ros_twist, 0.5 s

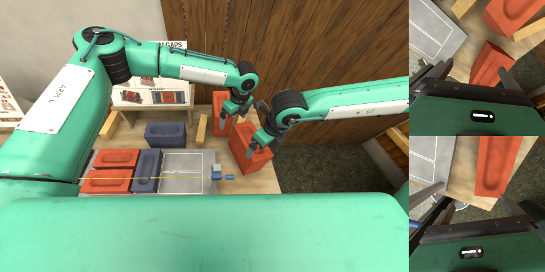R 376 -218 282, 0 1 -100, 54 -84 -1, 110. L 511 -132 283, 0 1 -100, 54 -84 0, 110. Base. Head -1 56. Camera 126 -3 740, 56 -1 -83, -1 -100 0

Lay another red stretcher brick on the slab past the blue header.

right_twist: {linear: {x: 0.031, y: -0.072, z: -0.033}, angular: {x: -0.01, y: 0.01, z: -0.45}}
right_gripper: {position: 0.110}
left_twist: {linear: {x: 0.061, y: -0.134, z: -0.034}, angular: {x: -0.01, y: -0.01, z: -0.43}}
left_gripper: {position: 0.110}
cmd_vel: {linear: {x: 0.000, y: 0.000}, angular: {z: 0.000}}
head: {pan: 0.00, tilt: 0.00}
